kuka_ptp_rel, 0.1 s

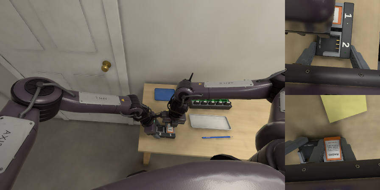R joints 78 62 -108 116 -66 -18 163, 365 -253 32, 1 0 -100, -36 -93 0, 34. L joints 86 -5 -124 83 -30 10 70, 360 -178 19, -17 -44 -88, -93 36 0, 69. Torso joints 765. Base. Camera 129 -23 670, 60 -17 -78, -27 -96 0

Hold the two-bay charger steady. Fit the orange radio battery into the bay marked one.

R: PTP_REL {A1 0.20, A2 0.09, A3 -0.08, A4 -0.29, A5 0.05, A6 0.26, A7 -0.34}
R: GRIP(24.2)
L: PTP_REL {A1 0.11, A2 -0.09, A3 -0.06, A4 -0.01, A5 -0.02, A6 0.32, A7 -0.40}
L: GRIP(59.7)
